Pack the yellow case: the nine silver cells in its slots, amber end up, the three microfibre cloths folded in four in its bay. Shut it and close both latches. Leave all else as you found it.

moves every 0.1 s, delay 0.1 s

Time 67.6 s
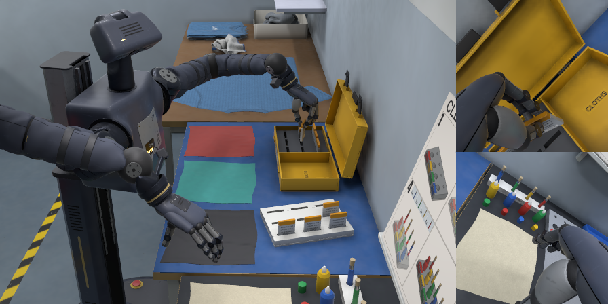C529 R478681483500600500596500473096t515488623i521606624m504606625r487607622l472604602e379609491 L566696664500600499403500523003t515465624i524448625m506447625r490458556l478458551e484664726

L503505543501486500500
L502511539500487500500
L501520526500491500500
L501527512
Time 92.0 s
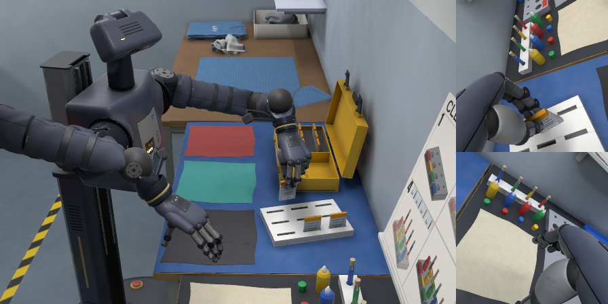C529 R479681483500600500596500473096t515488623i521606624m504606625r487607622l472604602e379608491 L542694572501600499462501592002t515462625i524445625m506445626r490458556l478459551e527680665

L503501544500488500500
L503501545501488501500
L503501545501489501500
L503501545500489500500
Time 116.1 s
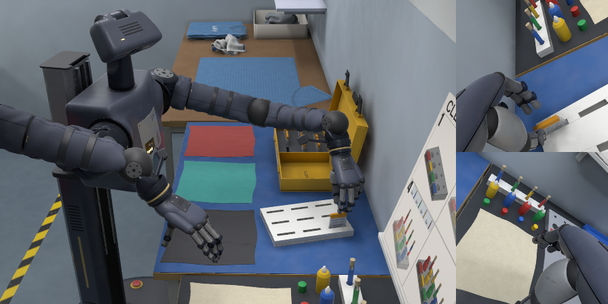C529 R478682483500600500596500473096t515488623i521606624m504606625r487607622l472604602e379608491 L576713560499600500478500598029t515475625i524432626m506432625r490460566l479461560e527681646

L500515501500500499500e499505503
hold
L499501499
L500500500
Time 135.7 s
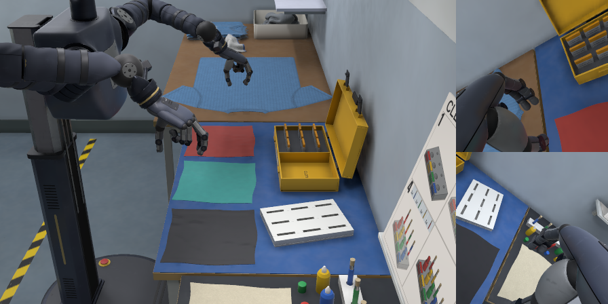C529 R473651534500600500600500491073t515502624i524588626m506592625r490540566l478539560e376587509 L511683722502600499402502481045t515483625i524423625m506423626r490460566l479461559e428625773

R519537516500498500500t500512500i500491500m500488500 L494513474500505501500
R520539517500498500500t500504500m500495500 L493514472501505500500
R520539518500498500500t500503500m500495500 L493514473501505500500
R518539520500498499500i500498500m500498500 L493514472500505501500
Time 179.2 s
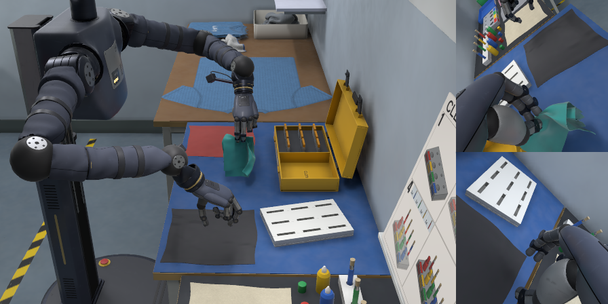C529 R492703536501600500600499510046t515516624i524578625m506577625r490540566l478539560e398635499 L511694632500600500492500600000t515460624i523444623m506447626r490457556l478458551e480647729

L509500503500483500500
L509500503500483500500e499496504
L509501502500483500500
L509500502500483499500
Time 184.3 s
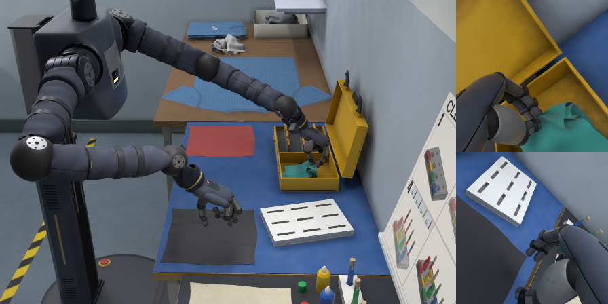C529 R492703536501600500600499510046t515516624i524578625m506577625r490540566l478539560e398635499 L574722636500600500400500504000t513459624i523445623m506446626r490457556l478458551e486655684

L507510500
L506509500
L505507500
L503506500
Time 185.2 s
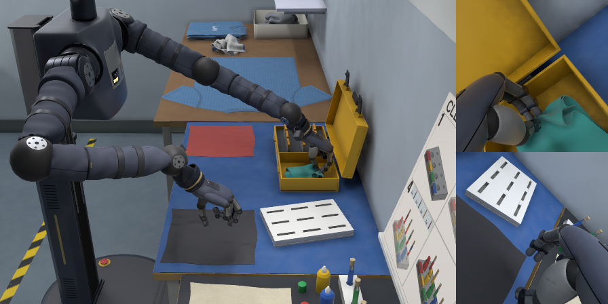C529 R492703536501600500600499510046t515516624i524578625m506577625r490540566l478539560e398635499 L576726636500600500400500504000t513459624i523445623m506446626r490457556l478458551e485654674

hold
L500501501
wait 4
Lt505472486
Lt504480491i499503499m499511493r500501502l500501501
Lt502499498i500494501m500497497r500504504l501502505
Lt502514501i501487502m501486499r500502508
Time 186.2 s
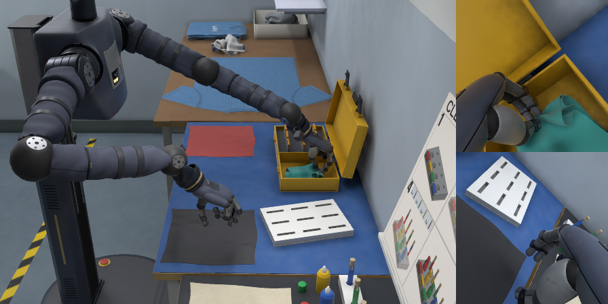C529 R492703536501600500600499510046t515516624i524578625m506577625r490540566l478539560e398635499 L576726636500600500400500504000t514459623i523445623m505446626r490458557l478459551e485654675

Lt501519502i501487502m501485500r500501505l501502507
Lt500518502i501490501m501484501r500500503
Lt500508500i500496500m501484501r500500502
Lt500502500i500499500m501485501r500500502
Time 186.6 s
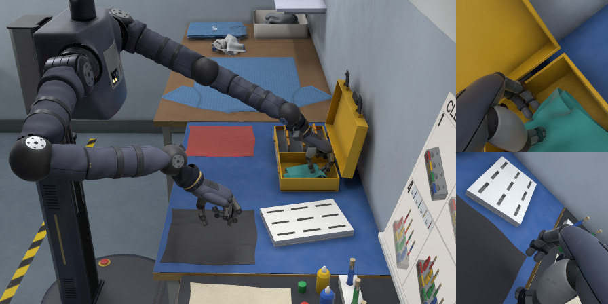C529 R492703536501600500600499510046t515516624i524578625m506577625r490540566l478539560e398635499 L575726636500600500400500504027t515476625i524430625m506438624r490460563l479461559e484654675

Lm501484502r500500502
Li500501500m501484502r500500502
Lm501483503
Lm501484503
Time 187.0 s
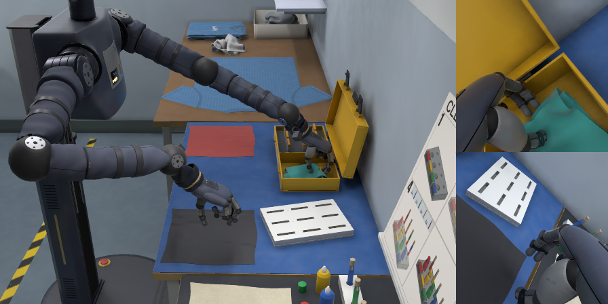C529 R492703536501600500600499510046t515516624i524578625m506577625r490540566l478539560e398635499 L575726636501600500400501503029t515476625i524430625m506434623r490460566l479461559e484654675

Lm501484503
hold
hold
L504495501m501486502
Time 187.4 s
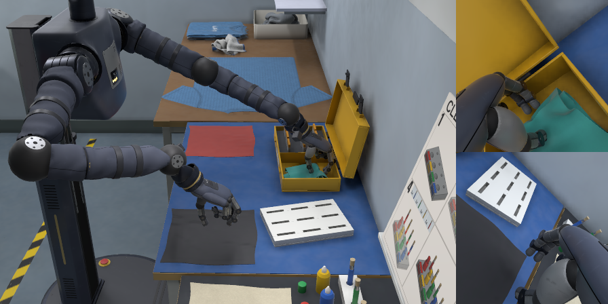C529 R492703536501600500600499510046t515516624i524578625m506577625r490540566l478539560e398635499 L575726636502600500400502503030t515476625i524431625m506431625r490460566l479461559e484654675

L504489501
L505482502e506490512
L504477502500501502500m500489501e506488513
L501471501m500491501e506488516
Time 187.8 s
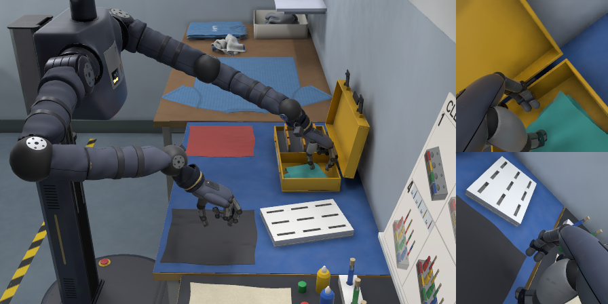C529 R492703536501600500600499510046t515516624i524578625m506577625r490540566l478539560e398635499 L577720636501600500400500504035t515476625i524431625m507422627r490460566l479461559e487652680

L497470498499501502500m499501500e505489519
R500500501 L490471497500502501500m499510499
L482476494500503501500m500511498
R499499500 L476482491500503501500m500508499
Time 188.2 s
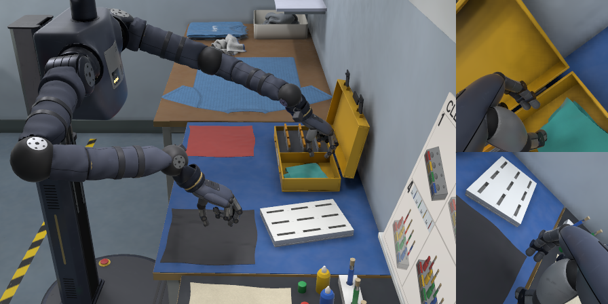C529 R493703536500600500600499510046t515516624i524578625m506577625r490540566l478539560e398635499 L572708634499600500400499507033t515476625i524431625m506427626r490460566l479461559e489649690

L473487490500503500500
L472490489500503500500
L472490490500503501500
L474491491499503501500
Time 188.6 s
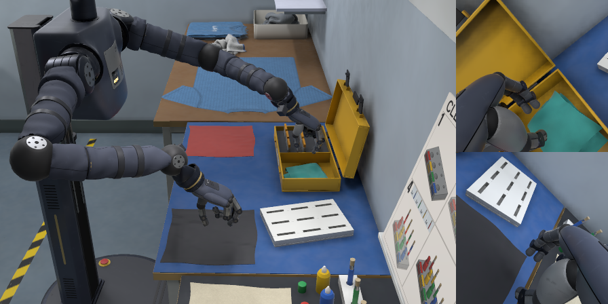C529 R492703536501600500600499510046t515516624i524578625m506577625r490540566l478539560e398635499 L561703630499600500401499511031t515476625i524431625m506430626r490460566l479461559e488650698

L478492492
L483494494500502501500
L488496495
L493498497
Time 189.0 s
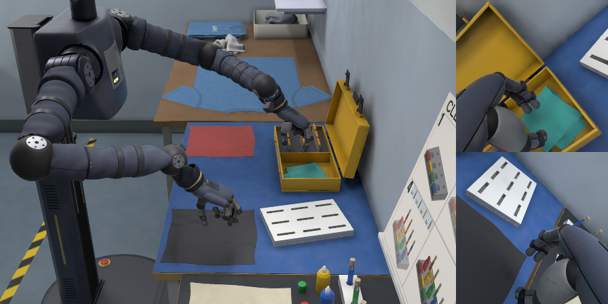C529 R492703536501600500600499510046t515516624i524578625m506577625r490540566l478539560e398635499 L553700628499600500401499513031t515476625i524431625m506430626r490460566l479461559e488650702

L498499499
hold
hold
hold
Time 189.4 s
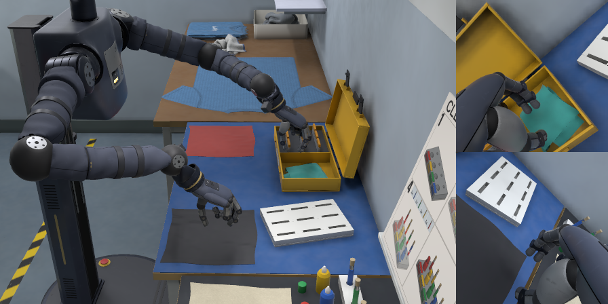C529 R492703536501600500600499510046t515516624i524578625m506577625r490540566l478539560e398635499 L552700628498600500401498514031t515476625i524431625m506430626r490460566l479461559e488650702

hold
hold
L500499500
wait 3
R500501500t500506500i500496500m500495500 L493501494t500501500i500498501m500498500e501498499
R499503500 L486501488i500498501
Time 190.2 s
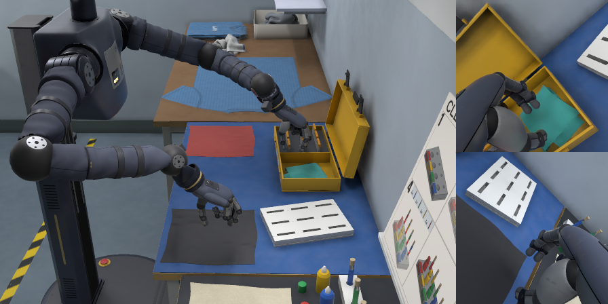C529 R492703536501600500600499510044t515517624i524577625m506576625r490540566l478539560e398635499 L551700627498600500401498514031t515476625i524430625m506430626r490460566l479461559e488650702

R498504500i500496500 L479501483500501499500i500498500
R497504499t500501500i500500501m501500500 L472502478
R496505499t501508499i500497500m500497499r500500499l501500499 L466503473500501500500
R496505499500500501500t500501500m500499500r500499500l501500500 L462504470500502500500
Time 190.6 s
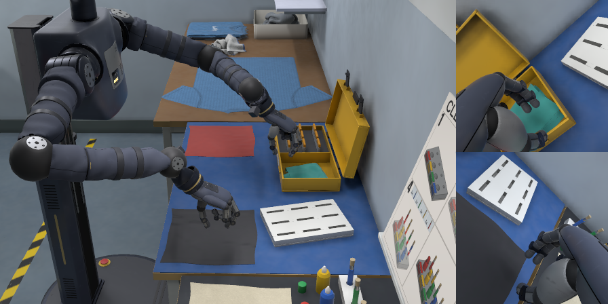C529 R491705536501600500600499510035t515523624i524574626m507572625r490540566l478539560e398634499 L539701618499600500401500515034t515477625i524429625m506428626r490460566l479461559e487652699

R497505499t500506499i500496499m500496499r500500499l501500499 L461504468
R497506499t500496500i500499500m500500501r500500501l500500501 L461503468500501500500e499505480
R496507499 L461504469500502500500
R496507499t500496501 L461505469
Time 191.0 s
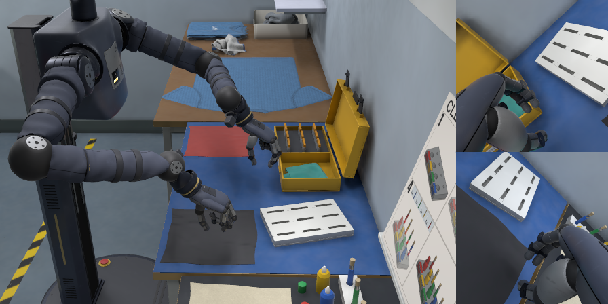C529 R489708535500600500600500510033t515523624i524571625m506571625r490540567l479539560e397634499 L520703604500600500402500518034t515477625i524429625m506428626r490460566l479461559e486656691

R496508499m500501500 L460508470
R496509499500501500500 L460510472501501500500
R495510499r500500499 L460515474e491511476
R495511500 L460520477500501500500e490512478
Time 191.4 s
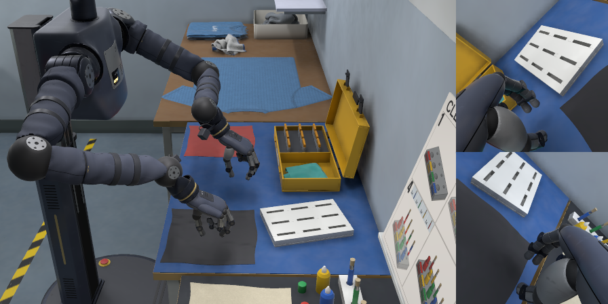C529 R488713535500600500600500509034t515522625i524571625m506572625r490540566l479539560e397635499 L502708592500600500402500519034t515477625i524429625m506428626r490460566l479461559e482661680

R495515500 L462525480
R494520500 L465529483
R496524500 L475532489
R498526500 L486533494e481524494
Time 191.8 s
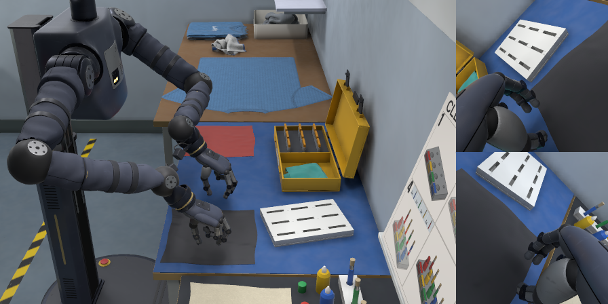C529 R486720535500600500600500509034t515522625i524571625m506572625r490540566l479539560e396639500 L490719587501600500402500519034t515477625i524429625m506428626r490460566l479461559e476668673

R499525501 L494528498e483521498
R499521501 L498522500
R500511500 L500512501
R500503500
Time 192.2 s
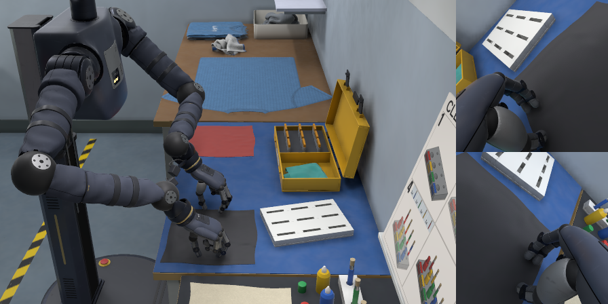C529 R485729535499600500600501509034t515522625i524571625m506572625r490540566l479539560e396646502 L488729586500600500402500519034t515477625i524429625m506428626r490460566l479461559e471674672

hold
R500500500
hold
R500501500 L500501500
R500503500 L500502500
R500504500 L500503500
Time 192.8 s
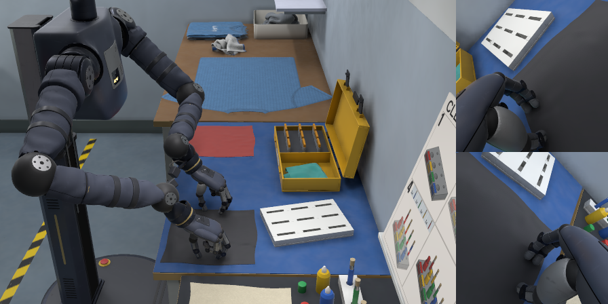C529 R485729535500600500600500509034t515522625i524571625m506572625r490540566l479539560e396646502 L488729587500600500402500519034t515477625i524429625m506428626r490460566l479461559e470674672

R500503501 L500503500
R500503501 L500503500
R500503500
R499504500 L500501500
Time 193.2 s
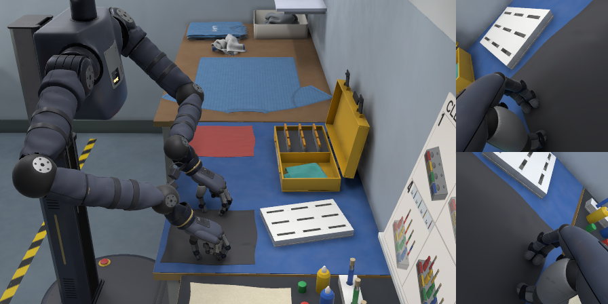C529 R486730535500600500600500509034t515522625i524571625m506571625r490540566l479539560e396647502 L488730587500600500402500519034t515477625i524429625m506428626r490460566l479461559e470675672

R500505500 L500501500
L500502500
R499504500
L501503500t500501500
Rt500501499 Lm500501500
L500503500
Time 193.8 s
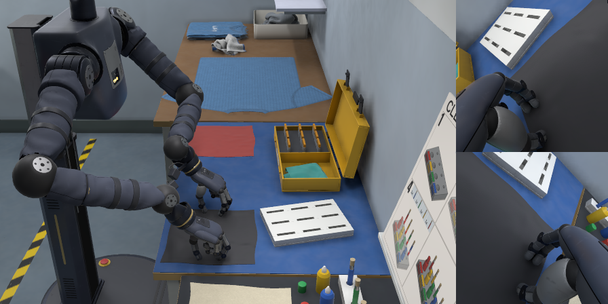C529 R486730535500600500600500509034t515522624i524571625m506571625r490540566l479539560e396647502 L488730586500600500402500519034t515478625i524429625m506428625r490460566l479461559e470675672

Lm500501500
Rt501502500
Rt501503500i500499500m500499500l500500499 Lm500501499
Rt501509499i500496499m500496499r500500498l500500498 Lt500496500i500504500m500505500
Rt502519495i499491498m500491497r500500497l501500497 Lt500495500i500505500
Rt503529491i498486497m499487496r500500497 Li500505500m500504500
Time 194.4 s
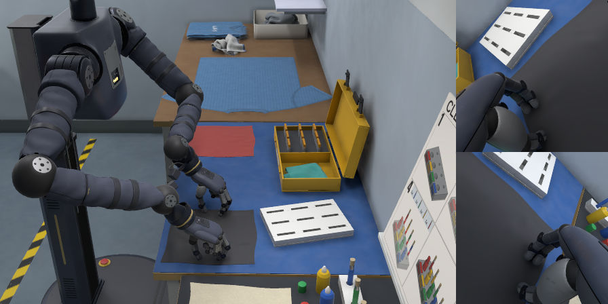C529 R485731535500600500600500509017t516533622i523566624m506565623r490540564l479539558e396647502 L488730586500600500402500519029t514476625i524432625m506432625r490460566l479461559e470675672

Rt503526491i498487497m499488496r500500497l501501497 Lt501494500i500505500m500505500
R500503499i499489497m499491497r500500497 L501504501t501493500i500505500m500505500
Rt500508498i499492498m500493499r500500497l500500498 Lt501498500i500505500m500505500
R500503499t500507498i499491498m500494499r500500497l500500498 L501503501i500505500m500505500
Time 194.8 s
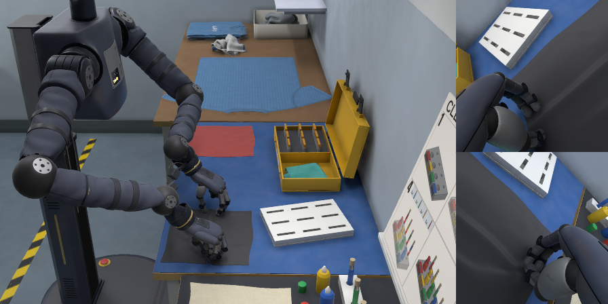C529 R485731535500600500600500509000t517549617i522557622m505556621r490540561l479540555e396648502 L488730586500600500402500519023t514475625i524437625m506437625r490460566l479461559e470675672

Rt500508497i499491498m500494499l500500498 L502503501t501499499i500505500m500505500
R500504499t501510496i499490497m500493498r500501497l500501498 Li500506500m500505500
Rt501512495i499490497m500492497l500501498 Li500506500m500505500
Ri499489497l500501498 L501504501i500506500m500505500
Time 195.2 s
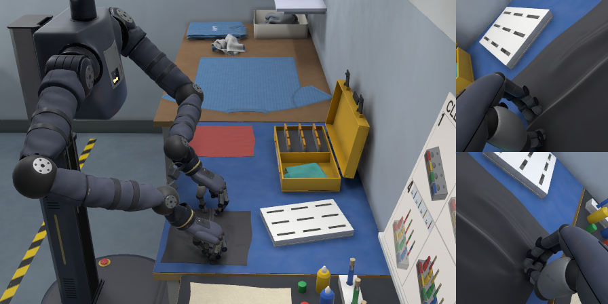C529 R486731535500600500600500509000t517548618i522556623m506554622r490541558l479541553e396648502 L488730586500600500402500519017t515474624i524443626m506443625r490460566l479461559e470675672

Rt501514494i499489496m500492497r499501499 Li500507500m500505500
R499504499i498488495m499491496l500501499 Li500507499m500506500
Rt501515493r500501499 Li500507498m500506500
Rt501516492i498487495r500502499 L499504500m500505500
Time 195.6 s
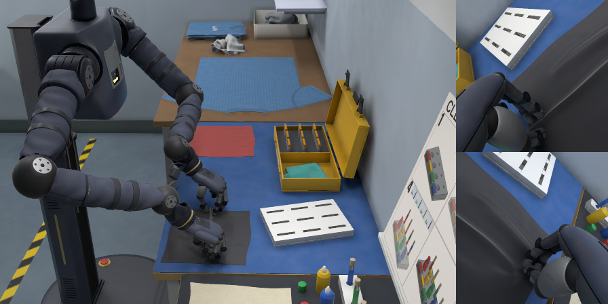C529 R486731535500600500600500509000t517548619i522555624m505551622r490542556l478542551e396648502 L488730586501600500402501519009t515474624i524451625m507449625r490460566l479461559e470675672

Lt500497500i499501500m500501500
R499503499 Lt501485497i498504499m499504497r500500498l500499499
Rm500494498 Lt503474492i496510496m499509494r500500497l501500498
R499504500t502514493 L501504501t504468487i495514493m498513492l501500497
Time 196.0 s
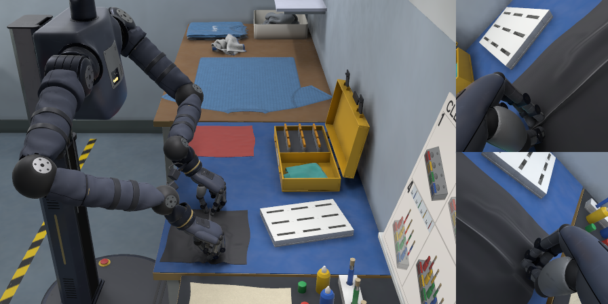C529 R486731535500600500600500509000t517551619i524555624m505547620r490543556l478542551e396648502 L488731586500600500402500519000t514468623i523454624m507453623r490460565l479461558e470675672

Ri496487495 Lt504471488i495514493r500500497l501500497
R500500500500500500500t498491506i499498501m502504505r500497510l501497509 L500500500t504471488m497512494r500500497
Ri500498501 Lt504470488m497513493r500500497l500500498
R501501499t499494504i501496500m501502504 Lm498514493r500500497l500500498
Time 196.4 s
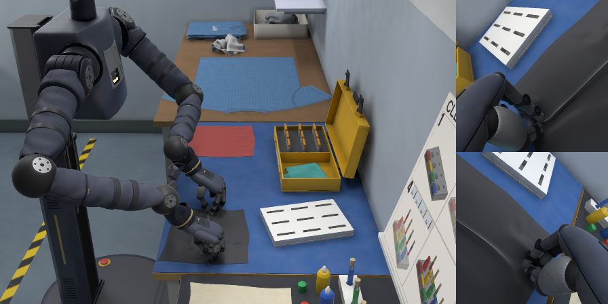C529 R486730535501600500600499509000t517547623i524555626m506548624r490540565l479539559e396647502 L488731586500600500402500519000t515467624i524454624m506453624r490460561l479461555e470675672

Rt498498502i500494500m500499502l500500502 Lt504469487m498514492l500499498
Rt498500501i499493499m500499501 L501501500r500499497l500499498
Rt498500501i499493498 Ll500499498
Rt499503499i498493498m500499499 Lr500499498l500499498
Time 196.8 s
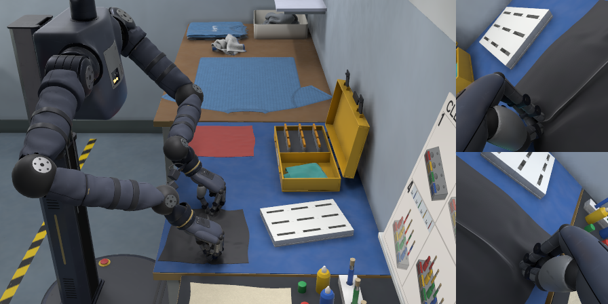C529 R486730535501600500600499509000t517546624i525553626m506546625r490540566l479539560e396647502 L488731586500600500402500519000t515467624i524454624m506454625r490459558l479460552e470675672

Rt500515493i496488495m499493496r500500498l500501498 Lr500499498
Rt501525487i494483493m498488493r500500497l501500497 Ll500499499
Rt502527485i494481492m499488492l501500497 Lr500499499
R500500500t503525486r500500497l501501497 Lr499498499
R500498499i496480491r500500497l501500497
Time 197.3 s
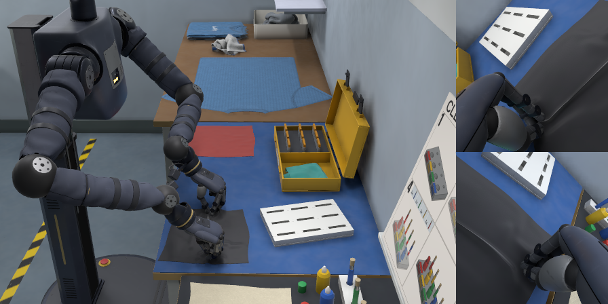C529 R486730535501600500600499509000t516549623i523553627m506543623r490540563l479539557e396647502 L488731586500600500402500519000t515467624i524454624m506454625r490458556l478458551e470675672

R501495499l500500498
R499493500r500500497l500500498
R497493502500500499500l500500498
R495496501m499495497r500501497l500501498
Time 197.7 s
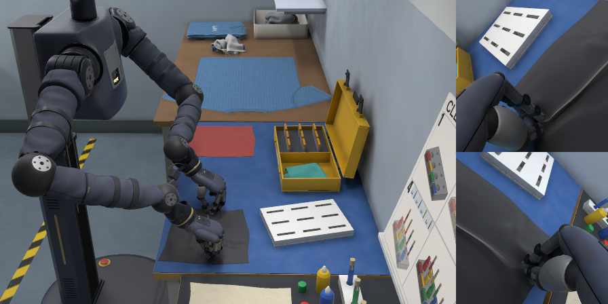C529 R486728535501600500600499509000t515550622i523552626m505539620r490540559l479540554e395645501 L488731586500600500402500519000t515467624i524454624m506454625r490457556l478458551e470675672

R493499501500500499500l500501498
R494500501t500497501i500496498m501508504
R495500501500500499500t500495502i500497499m501511505r500501502l500500502
R497500500t500498501i499495498m501509504r500500505l501499504
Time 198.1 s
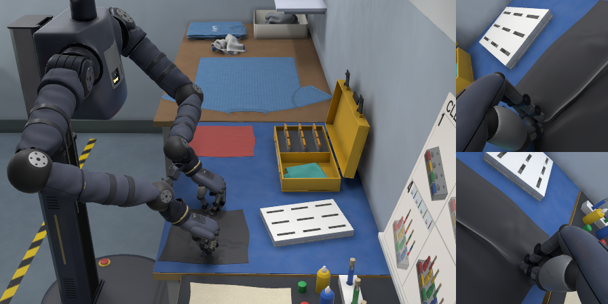C529 R483727535502600500600498509000t516549623i525554627m505540621r490541557l478541552e394643501 L488731586500600500402500519000t515467624i524454624m506454625r490457556l478458551e470675672

Rt500508496i497490496m500503501r500501502l500500502
Rt499505498i497491497m500503502r500501497l500501498
Rt498501499i498493498m500505503r500500497l500501498
Rt498497501i499496499m500507504r499501497l500501498
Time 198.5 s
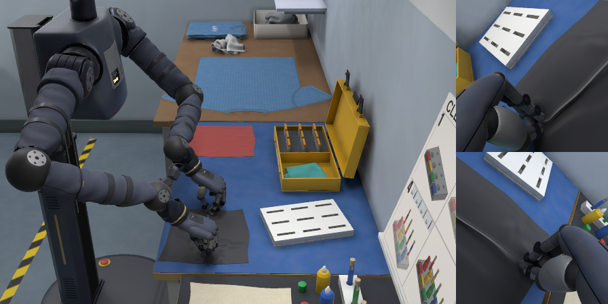C529 R483728535503600500600497509000t517549623i525554627m505542621r490542558l478541553e394642501 L488731586500600500402500519000t515467624i524454624m506454625r490457556l478458551e470675672

Rt498496500r499500501l501500501
Rr500500502
Rt497493501i500499500m500509504l501499502
Rt497483502i501510501m500515504r500500502l501499504
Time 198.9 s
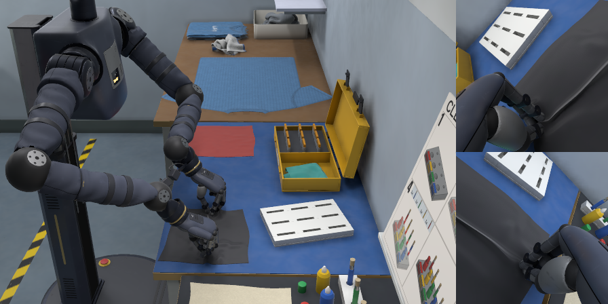C529 R483728535503600500600497509000t517547622i525554627m505544622r490541559l479541554e394642501 L488731586500600500402500519000t515467624i524454624m506454625r490457556l478458551e470675672

Rt498473502i500518501m500525505r500497504l500500503
Rt498473501i501521500m500527503r500497504l500500503
Rt500483500i499515498m500519500r500498503
Rm501509499r500500502l500500502
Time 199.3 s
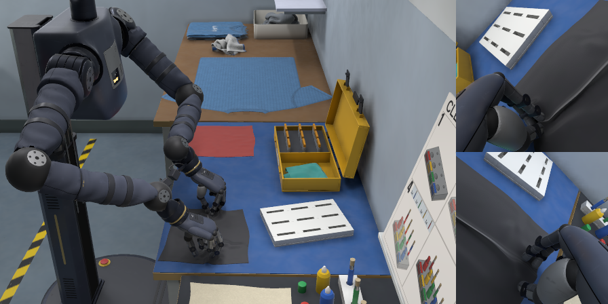C529 R483728535503600500600497509041t515519624i525575627m505574626r490539564l479540558e394642501 L488731586500600500402500519000t515467624i524454624m506454625r490457556l478458551e470675672

Ri498502498
Rr500501501l500499501
Rr500501501
Rt500501501r500501501
Rl500499501
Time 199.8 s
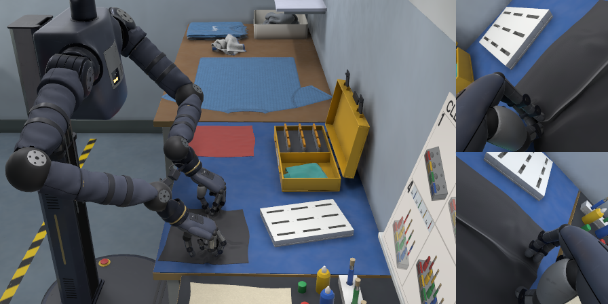C529 R483728535503600500600497509043t515518625i524576625m506575626r490540566l478539559e394642501 L488731586500600500402500519000t515467624i524454624m506454625r490457556l478458551e470675672

hold
Rt500501500
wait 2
R500501500
R500502500
R500504501
R500504501
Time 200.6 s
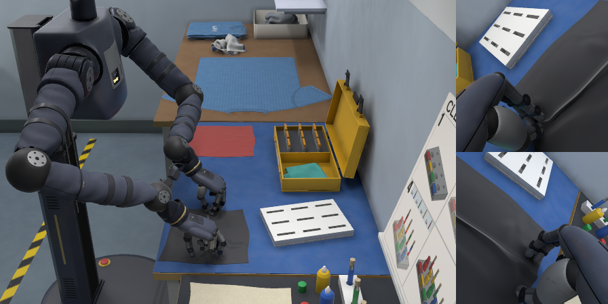C529 R482729536503600500600497509042t515518625i524576625m506575626r490540566l478539560e394643501 L488731586500600500402500519000t515467624i524454624m506454625r490457556l478458551e470675672

R500504500
R501504500
R501505500
R500504500
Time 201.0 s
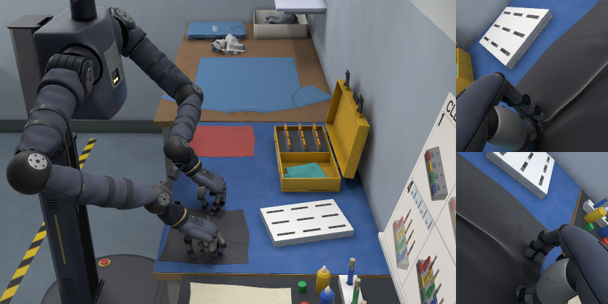C529 R483730536503600500600497509042t515518625i524576625m506575626r490540566l478539560e394645502 L488731586500600500402500519000t515467624i524454624m506454625r490457556l478458551e470675672

R500505499
hold
R500505499t501500500
hold
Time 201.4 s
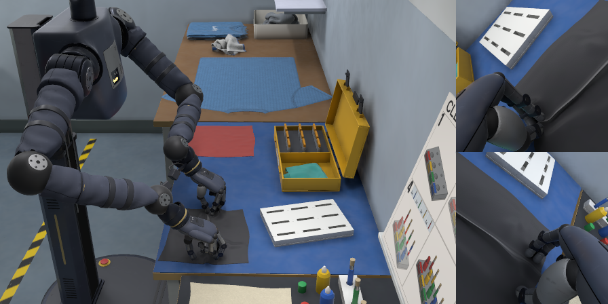C529 R483730536502600500600498509043t515518624i524576625m506575626r490540566l478539560e394645502 L488731586500600500402500519000t515467624i524454624m506454625r490457556l478458551e470675672

Rt501501500
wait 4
Rt500505500i500495500m500494500
hold
Ri500495500
R500504500t500505500i500495500m500494500
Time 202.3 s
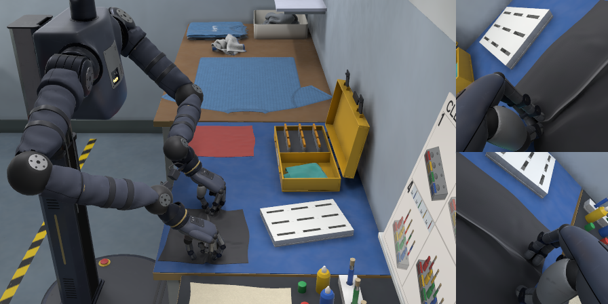C529 R483730536502600500600498509037t515519624i524571625m506570626r490540566l478539560e394645502 L488731586500600500402500519000t515467624i524454624m506454625r490457556l478458551e470675672

Rt500505500i500495500m500494500
Rt500506500i500495500m500494500
Rt501501500i500495500m500494500
Ri500495500m500494500
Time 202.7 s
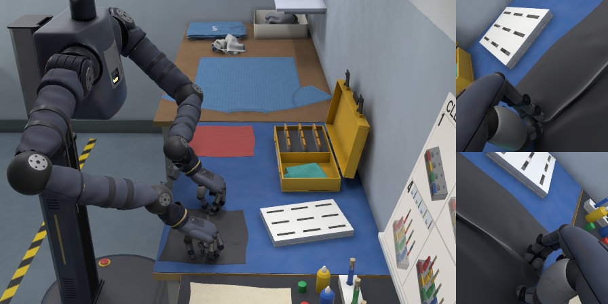C529 R483730536502600500600498509030t514519625i524565625m506563626r490540566l478539560e394645502 L488731586500600500402500519000t515467624i524454624m506454625r490457556l478458551e470675672

Ri500495500m500494500
Ri500495500m500494500
Ri500495500m500494500
Ri500495500m500494500
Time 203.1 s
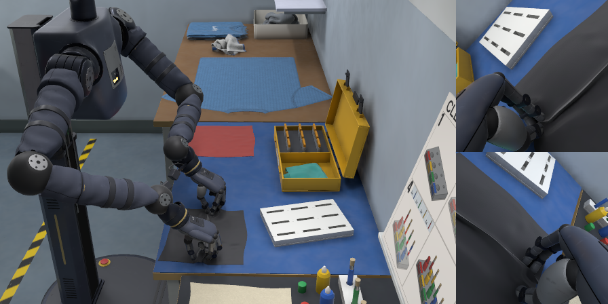C529 R483730536502600500600498509024t515518625i524559626m506556626r490540566l478539560e394645502 L488731586500600500402500519000t515467624i524454624m506454625r490457556l478458551e470675672

Ri500494500m500494499
Ri500494500m500494499
Ri500494500m500494500
R500505499i500494499m500496500
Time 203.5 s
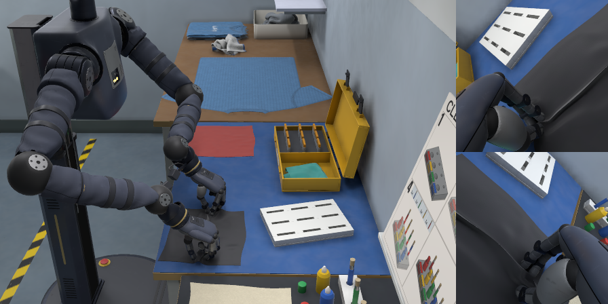C529 R483730536502600500600498509017t515518625i524552626m506549626r490540566l478539560e394645502 L488731586500600500402500519000t515467624i524454624m506454625r490457556l478458551e470675672

Rt500506499i499497499m500499499
Rt501520496i498493497m499494496r500500499l501501498
Rt502531492i496490495m499490493r500500497
R500504500t504536489i496487494m498487492l501501497
